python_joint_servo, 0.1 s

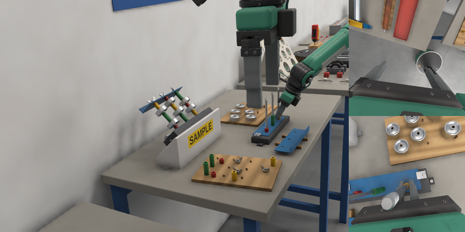R joints 87 70 -118 110 -133 46 69, 566 -422 48, 46 -5 -89, -12 -99 -1, 14. L joints 23 111 -6 103 113 -103 10, 392 579 453, 0 0 -100, 0 -100 0, 110. Torso joints 724. Base. Camera 264 1134 611, 43 -84 -32, -90 -43 -10
right.servo_j([1.515, 1.228, -2.065, 1.927, -2.315, 0.810, 1.197])
right.gripper.move(0.014)
left.servo_j([0.408, 1.930, -0.096, 1.795, 1.977, -1.805, 0.181])
left.gripper.move(0.110)
torso.move(0.724)
base.move(0.000, 0.000, 0.000)

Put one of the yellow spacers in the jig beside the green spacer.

right.servo_j([1.515, 1.226, -2.064, 1.929, -2.314, 0.812, 1.198])
right.gripper.move(0.054)
